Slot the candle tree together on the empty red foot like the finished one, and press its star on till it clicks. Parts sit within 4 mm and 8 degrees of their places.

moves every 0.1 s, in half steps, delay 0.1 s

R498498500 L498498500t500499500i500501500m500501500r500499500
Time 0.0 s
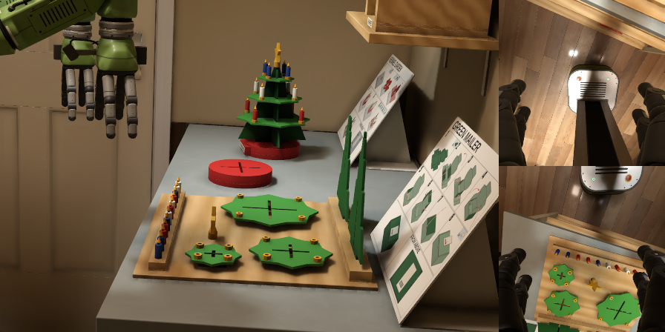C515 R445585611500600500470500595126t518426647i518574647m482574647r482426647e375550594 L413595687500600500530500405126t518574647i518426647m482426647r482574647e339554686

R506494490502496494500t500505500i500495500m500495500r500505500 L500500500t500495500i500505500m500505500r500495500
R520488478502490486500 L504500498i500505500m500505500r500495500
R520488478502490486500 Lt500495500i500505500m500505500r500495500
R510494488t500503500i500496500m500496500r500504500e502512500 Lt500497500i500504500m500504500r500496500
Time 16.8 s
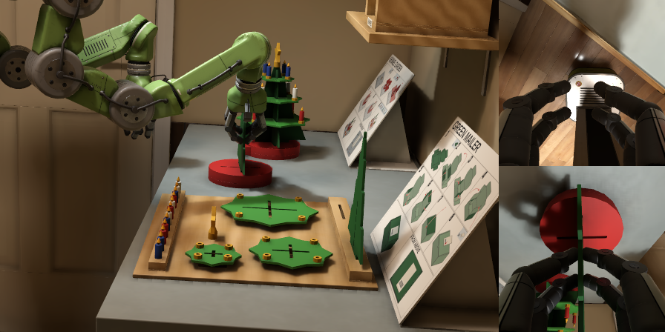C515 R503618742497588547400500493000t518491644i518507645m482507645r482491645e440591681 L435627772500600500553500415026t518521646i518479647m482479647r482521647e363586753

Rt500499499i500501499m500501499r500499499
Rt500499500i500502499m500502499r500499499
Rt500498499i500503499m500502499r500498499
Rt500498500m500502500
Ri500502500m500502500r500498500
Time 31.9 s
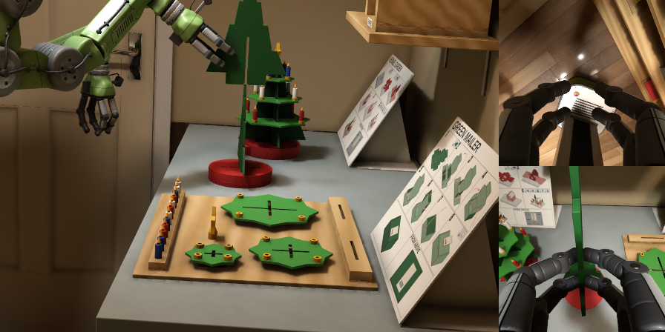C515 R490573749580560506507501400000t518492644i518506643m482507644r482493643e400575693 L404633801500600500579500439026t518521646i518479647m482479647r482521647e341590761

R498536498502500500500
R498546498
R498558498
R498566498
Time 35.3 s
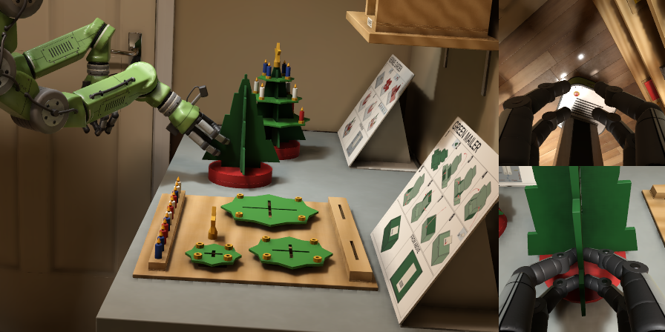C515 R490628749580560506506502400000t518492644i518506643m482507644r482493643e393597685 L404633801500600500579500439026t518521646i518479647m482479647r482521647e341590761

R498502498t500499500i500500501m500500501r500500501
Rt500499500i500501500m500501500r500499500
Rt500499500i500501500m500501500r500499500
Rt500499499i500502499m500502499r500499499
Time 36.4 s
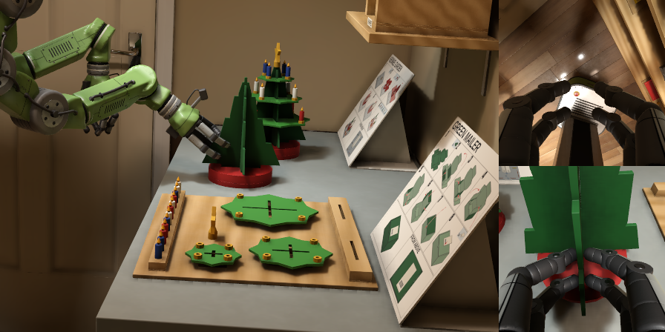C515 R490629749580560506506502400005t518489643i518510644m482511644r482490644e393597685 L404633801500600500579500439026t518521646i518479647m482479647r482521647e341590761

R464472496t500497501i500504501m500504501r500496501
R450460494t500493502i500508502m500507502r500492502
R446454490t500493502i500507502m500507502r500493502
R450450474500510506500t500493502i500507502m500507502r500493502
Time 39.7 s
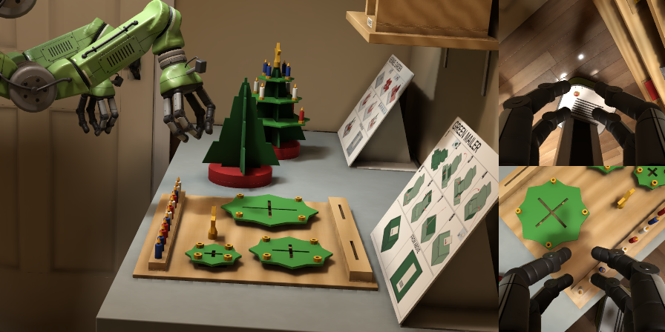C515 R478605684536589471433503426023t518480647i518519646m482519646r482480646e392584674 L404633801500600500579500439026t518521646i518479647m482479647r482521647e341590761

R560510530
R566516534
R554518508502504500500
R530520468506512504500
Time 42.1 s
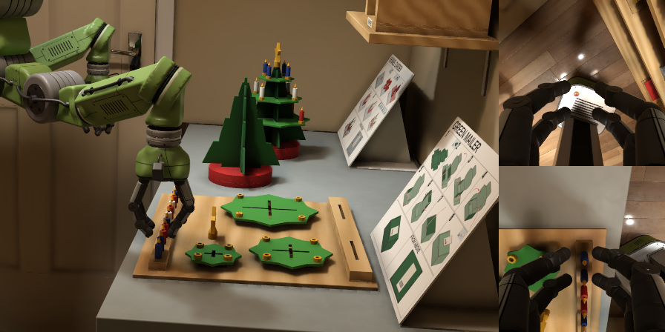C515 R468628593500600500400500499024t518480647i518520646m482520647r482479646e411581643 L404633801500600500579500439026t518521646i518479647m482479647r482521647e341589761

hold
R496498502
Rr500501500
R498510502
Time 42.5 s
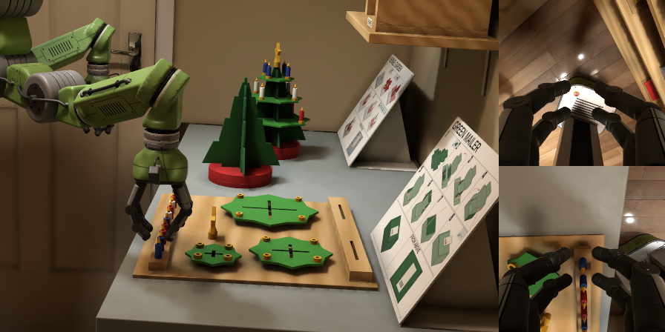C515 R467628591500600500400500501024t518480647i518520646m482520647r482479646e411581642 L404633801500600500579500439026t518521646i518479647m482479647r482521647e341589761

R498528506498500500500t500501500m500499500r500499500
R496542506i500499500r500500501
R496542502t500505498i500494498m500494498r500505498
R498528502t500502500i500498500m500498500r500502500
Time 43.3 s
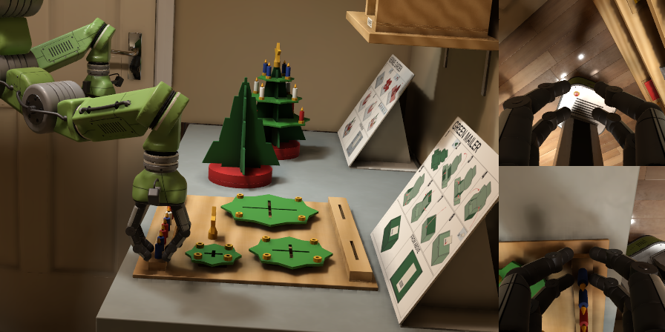C515 R467637592500600500400500501016t518484646i518516645m482515646r482483645e410586643 L404633801500600500579500439026t518521646i518479647m482479647r482521647e341589761

Rt500499501i500501501m500500501r500500501
Rt500502501i500497501m500498501r500503501
Rt500502501m500498501
Rt500504501i500496501m500496501r500504501
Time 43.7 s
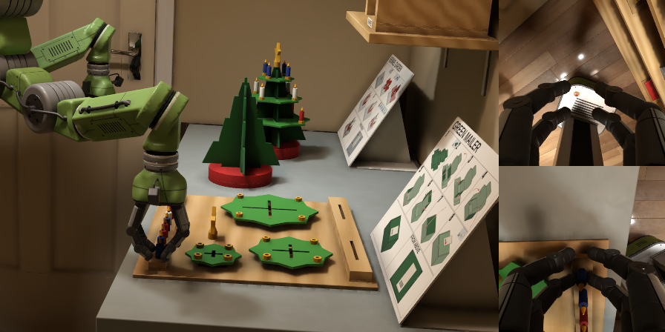C515 R467637592500600499400500501013t518485646i518514646m482513646r482485646e410586643 L404633801500600500579500439026t518521646i518479647m482479647r482521647e341589761

Rt500504500i500495500m500501500r500502500
Rt500505500i500494500m500501500r500500499
Rt500505500i500494500r500500499
Rt500505500i500495500
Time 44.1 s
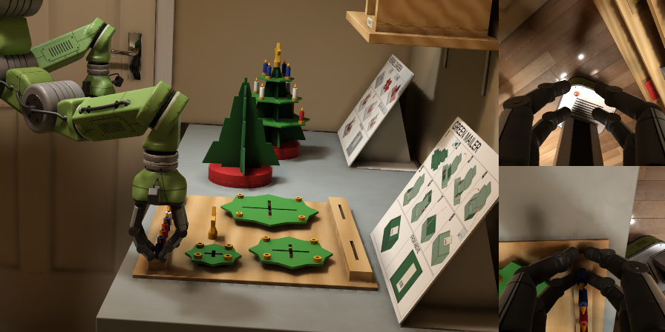C515 R467637592500600499400500501003t518490647i518509647m482514647r482486647e410586643 L404633801500600500579500439026t518521646i518479647m482479647r482521647e341589761

Rt500501500i500498499m500497499r500503500
R496492502t500503498i500493496m500492497r500508497
R496484502t500502498i500495497m500494498r500506498
R498474500
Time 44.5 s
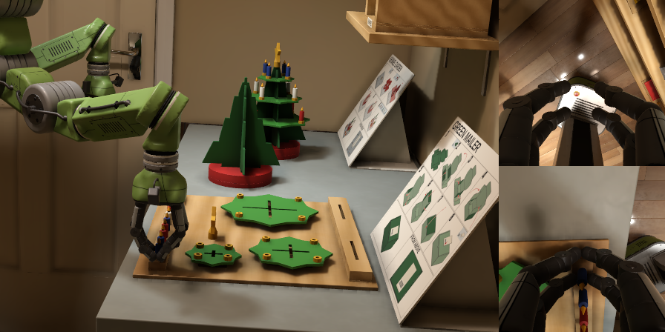C515 R467637592500600499400500501000t518493647i518506647m482513647r482487647e410586643 L404633801500600500579500439026t518521646i518479647m482479647r482521647e341589761

R498462500
R518462508t500502499
R546474522
R570488532
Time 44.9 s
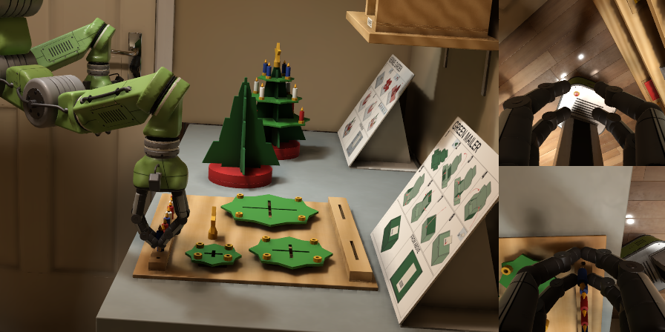C515 R469631593500600499400500501000t518493646i518506646m482513647r482488646e411583642 L404633801500600500579500439026t518521646i518479647m482479647r482521647e341589761

R586494540
R590500544
R586502542
R570500534
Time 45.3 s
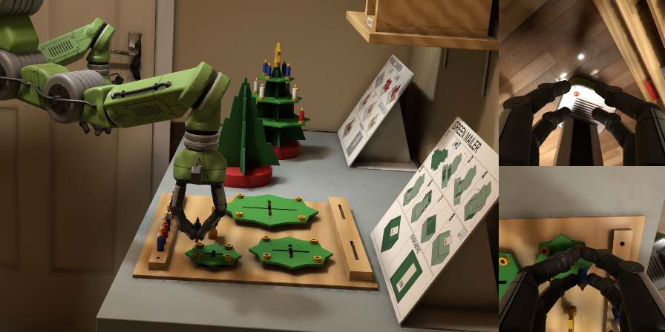C515 R486630600499600500400499501000t518493646i518506646m482513647r482488646e423580642 L404633801500600500579500439026t518521646i518479647m482479647r482521647e341589761

R550500526
R528500516
hold
hold
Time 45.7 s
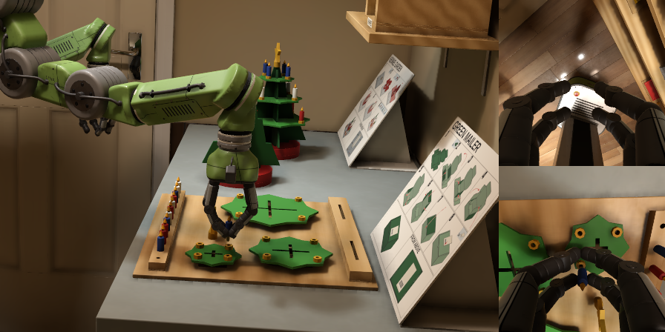C515 R498630606499600499400499501000t518493646i518506646m482513647r482488646e431578642 L404633801500600500579500439026t518521646i518479647m482479647r482521647e341589761

hold
hold
hold
R498506502
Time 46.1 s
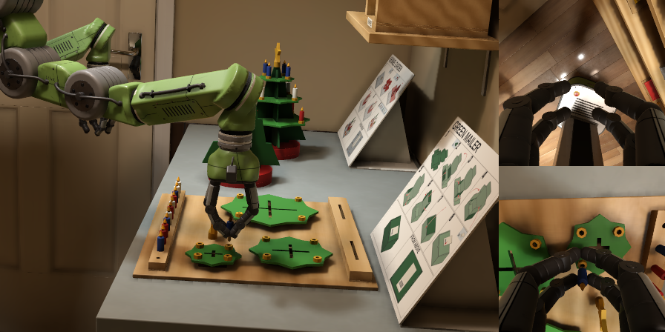C515 R498630606500600499400500501000t518493646i518506646m482513647r482488646e431578642 L404633801500600500579500439026t518521646i518479647m482479647r482521647e341589761

R496514502
R496518502
R496516502500500498500
hold
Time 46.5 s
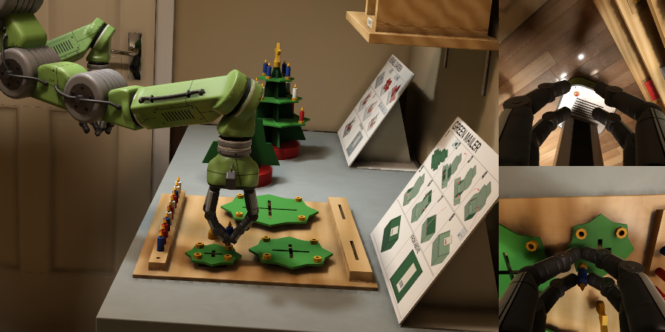C515 R498634607500600500400500501000t518493646i518506646m482513647r482488646e430580643 L404633801500600500579500439026t518521646i518479647m482479647r482521647e341589761

R498500500
hold
hold
hold
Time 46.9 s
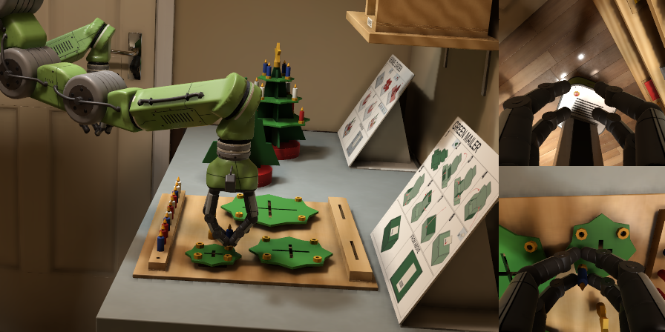C515 R498634607500600500400500501000t518493646i518506646m482513647r482488646e430581643 L404633801500600500579500439026t518521646i518479647m482479647r482521647e341589761

hold
hold
R496496502
hold
hold
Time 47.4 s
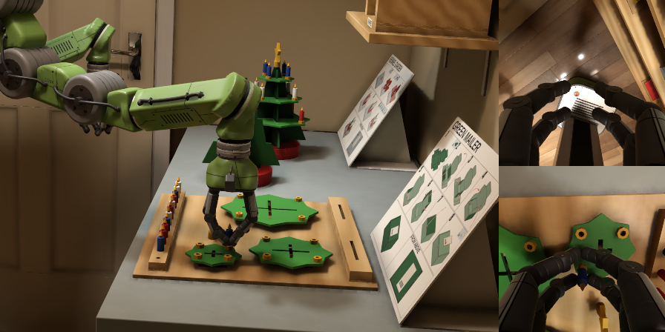C515 R498634607500600500400500501000t518493646i518506646m482513647r482488646e430581643 L404633801500600500579500439026t518521646i518479647m482479647r482521647e341589761

R498498500
hold
hold
R498500500t500498500i500501499m500498499r500501499
Rt500492500i500509500m500503500r500497500
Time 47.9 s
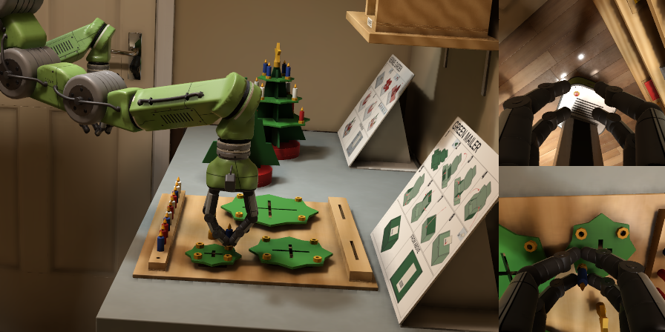C515 R498634607500600500400500501000t518493646i518506646m482513647r482488646e430581643 L404633801500600500579500439026t518521646i518479647m482479647r482521647e341589761

R496500500t500489500i500513500m500506500r500494500
R496500502i500512501m500506500r500494500
hold
R498492500
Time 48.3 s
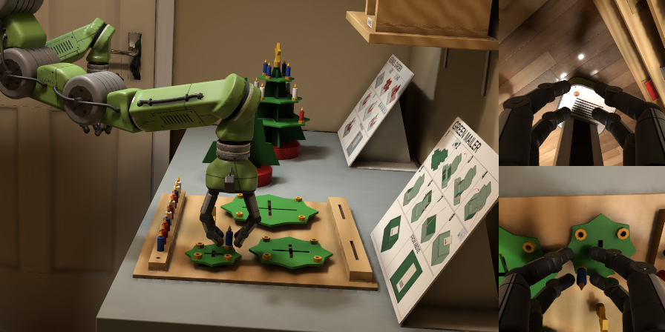C515 R498635607500600500400500501019t518482646i518517646m482518646r482482646e430581643 L404633801500600500579500439026t518521646i518479647m482479647r482521647e341589761

R498474500
R494456500t500499500i500501500
R474446500
R450448498i500501500m500501500r500499500
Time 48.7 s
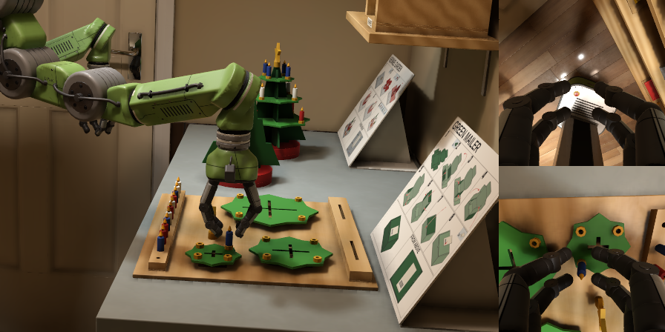C515 R497629607501600499400501501022t518481646i518519646m482519647r482481646e430579643 L404633801500600500579500439026t518521646i518479647m482479647r482521647e341589761

R422470490
R402494484t500499500i500501500
R396508480
R404512480
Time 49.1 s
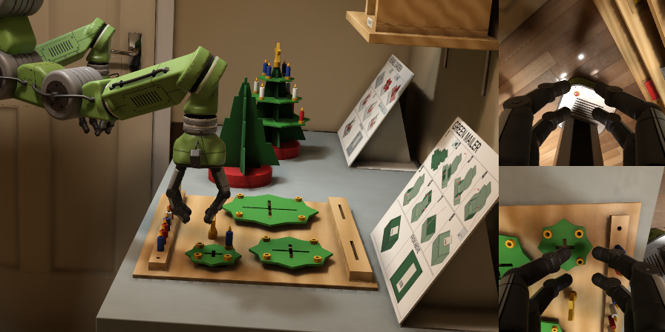C515 R481624604501600499400501501024t518480646i518520647m482520647r482480646e419580645 L404633801500600500579500439026t518521646i518479647m482479647r482521647e341589761

R428516484
R452518488
R476512494
hold
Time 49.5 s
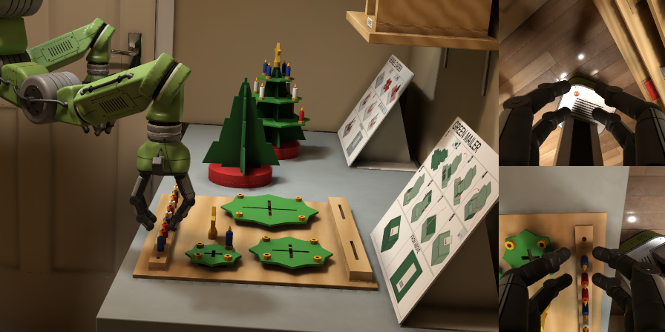C515 R467627601501600499400501501025t518480646i518520647m482520647r482480646e409583647 L404633801500600500579500439026t518521646i518479647m482479647r482521647e341589761

hold
hold
R496518502502500502500i500499500m500499500
R496538502t500503499i500494498m500494498r500506498
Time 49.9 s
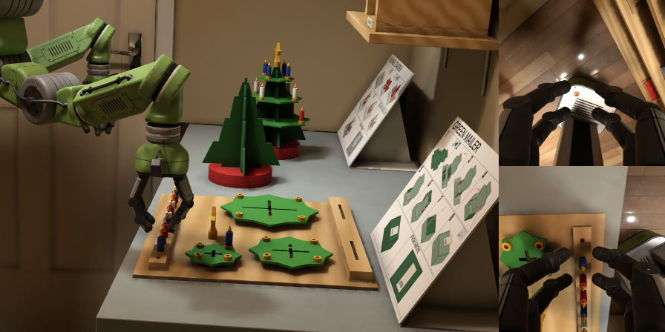C515 R467628601500600500400500501025t518480646i518520647m482520647r482480646e408583647 L404633801500600500579500439026t518521646i518479647m482479647r482521647e341589761

R498546500t500501500i500498500m500498500r500502500
R498540500i500498500m500498500
R498524500t500503499i500495499m500495499r500505499
Rt500500501i500501500m500501500r500499500
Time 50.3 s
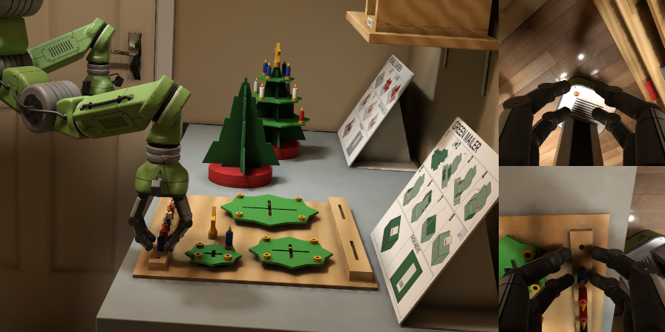C515 R467637601499600501400499501021t518481646i518517646m482517646r482482646e408587648 L404633801500600500579500439026t518521646i518479647m482479647r482521647e341589761

Rt500502500i500496499m500496499r500504499
Rt500500501i500500501m500500501r500500501
Rt500504500i500497501m500497501r500502501
Rt500504500i500497501m500497501r500502501
Rt500504500i500496500m500496500r500504500
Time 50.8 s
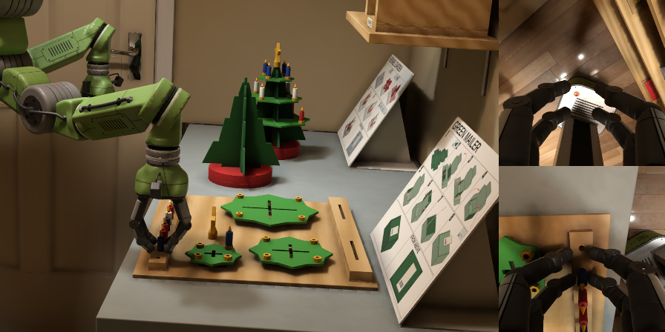C515 R467637601500600500400500501016t518483646i518515646m482514646r482485646e408588648 L404633801500600500579500439026t518521646i518479647m482479647r482521647e341589761

Rt500504500i500495500m500495500r500505500
Rt500504500i500495500m500499500r500499500
Rt500504500i500495500m500500499r500499500
Rt500504500i500495500m500500499
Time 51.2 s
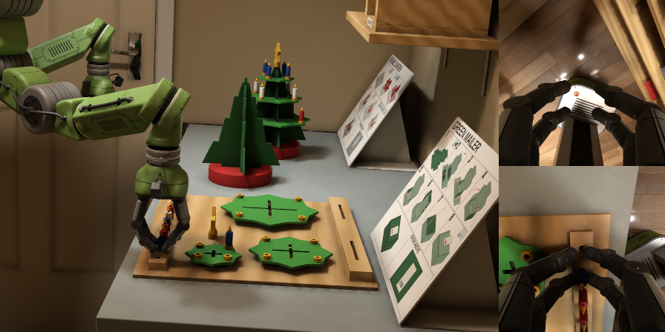C515 R467637601500600500400500501005t518489646i518510647m482513647r482486647e408588648 L404633801500600500579500439026t518521646i518479647m482479647r482521647e341589761

Rt500504500i500496500
Rt500504500i500497500
Rt500501500i500498499m500498500r500503499
Rt500504498i500493496m500493497r500508497
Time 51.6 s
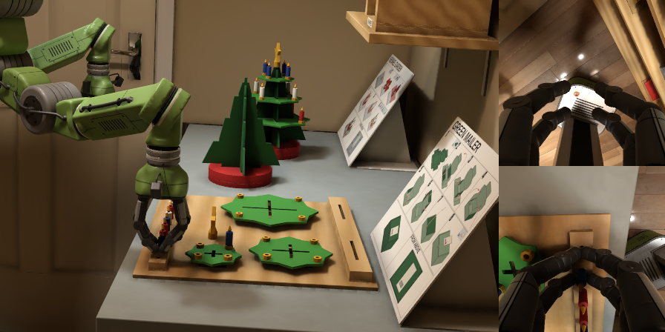C515 R467637601499600500400499501000t518493647i518506647m482513647r482485647e408588648 L404633801500600500579500439026t518521646i518479647m482479647r482521647e341589761

R498496502t500502498i500494497m500495498r500506498
R498490502t500503498i500494498m500494498r500506498
R498482500
R496470500
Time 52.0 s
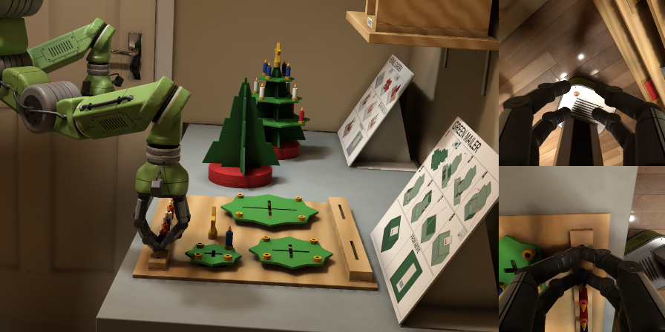C515 R467636601500600500400500501000t518492646i518505646m482512646r482487646e408588648 L404633801500600500579500439026t518521646i518479647m482479647r482521647e341589761

R500462500
R526468494
R556480488
R578488482
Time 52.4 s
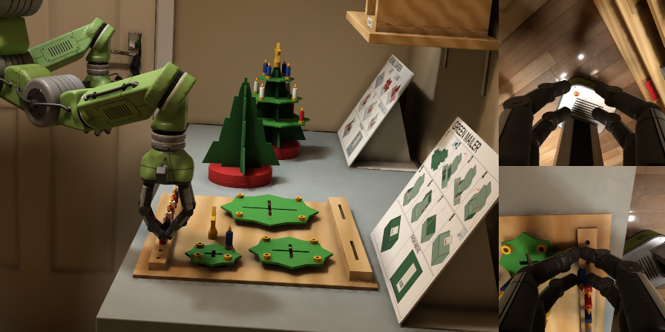C515 R471630600500600500400500501000t518492646i518505647m482512646r482487646e410584646 L404633801500600500579500439026t518521646i518479647m482479647r482521647e341589761

R588492478
R590496476498500498500t500503499
R582500476i500496498
R562502482
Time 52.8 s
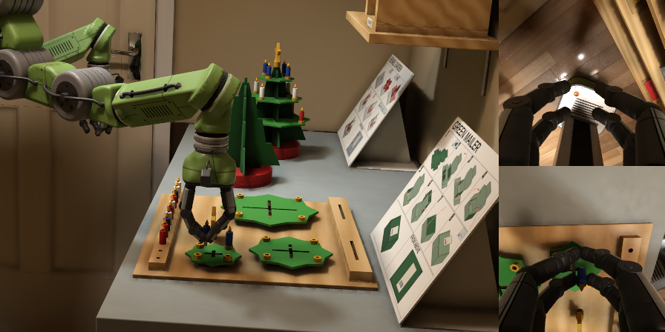C515 R490629595499600500400499501000t518492646i518505647m482512646r482487646e425578639 L404633801500600500579500439026t518521646i518479647m482479647r482521647e341589761

R540502488
R520500494
hold
hold
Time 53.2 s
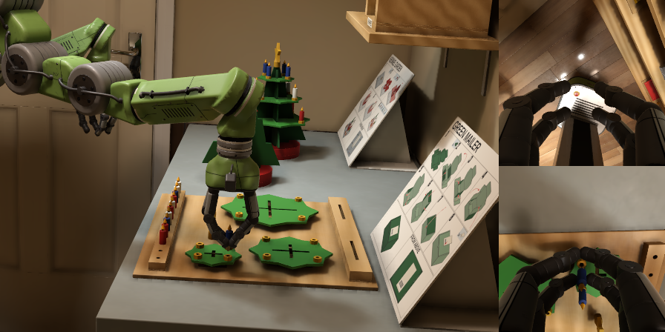C515 R498630593499600500400499501000t518492646i518505646m482512646r482487646e434574635 L404633801500600500579500439026t518521646i518479647m482479647r482521647e341589761

hold
R496506500500500496500
R496512500
R494514500500502496500
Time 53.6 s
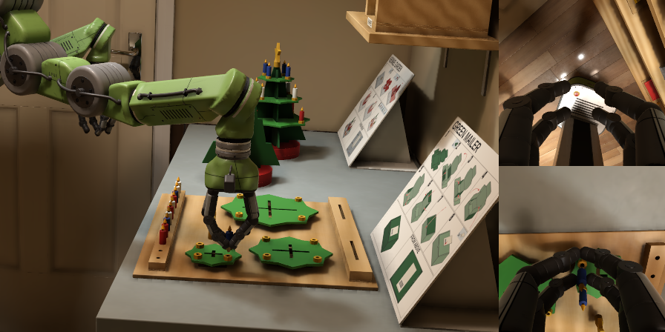C515 R498631593501600500400501501000t518492646i518505646m482512646r482487646e433575635 L404633801500600500579500439026t518521646i518479647m482479647r482521647e341589761

R496510502
R496512502500500500500t500502498
R498510500
Rt500502499
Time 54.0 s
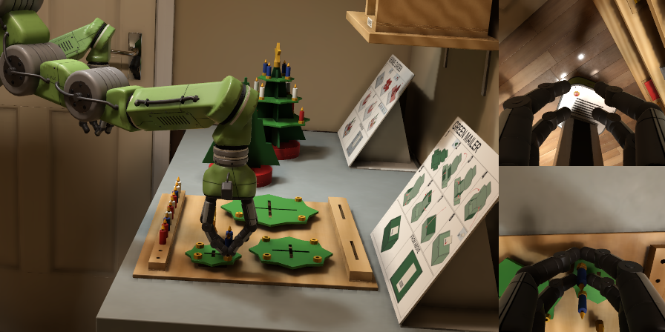C515 R498634593502600500400502501000t518492646i518505646m482512646r482487646e432577635 L404633801500600500579500439026t518521646i518479647m482479647r482521647e341589761

hold
Ri500497498
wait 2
R498500502t500499500i500501500m500498499r500503499
R498502500t500493500i500509501m500503500r500498500
R498502500t500489500i500515501m500507500r500495500
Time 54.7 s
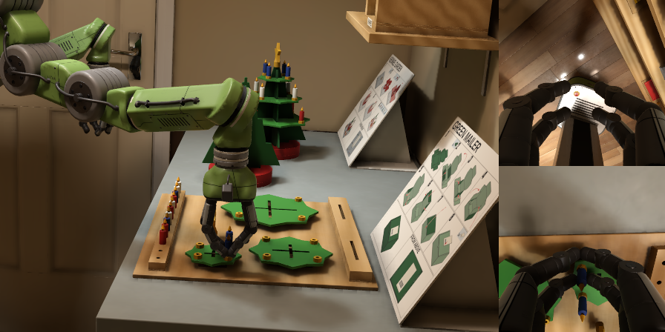C515 R498635593502600500400502501000t518492646i518505646m482512646r482487646e432578635 L404633801500600500579500439026t518521646i518479647m482479647r482521647e341589761

Rt500490500r500494500
Rm500505500
R496492502i500503500m500502500r500498500
R496474502
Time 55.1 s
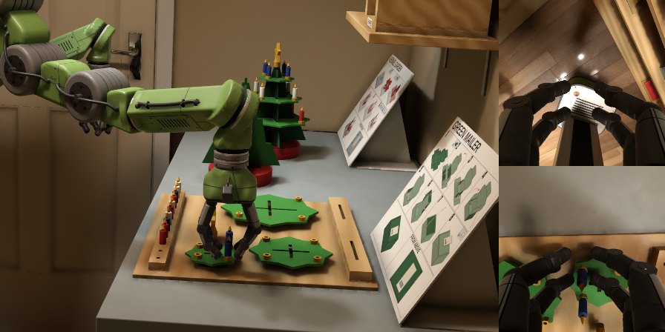C515 R498635593502600500400502501022t518481646i518519647m482518646r482481646e432578635 L404633801500600500579500439026t518521646i518479647m482479647r482521647e341589761

R492456502m500501500r500499500
R474448512
R450452526
R424468538e442508534 Le500502500
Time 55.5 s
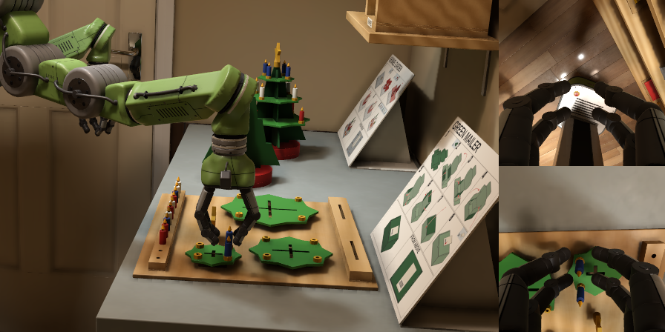C515 R496628594502600500400502501024t518480646i518519647m482519646r482480646e430576636 L404633801500600500579500439026t518521646i518479647m482479647r482521647e341589761

R406488544502500502500
R400504550502500504500
R408514552i500501499m500501500
R430516542500500504500i500501500
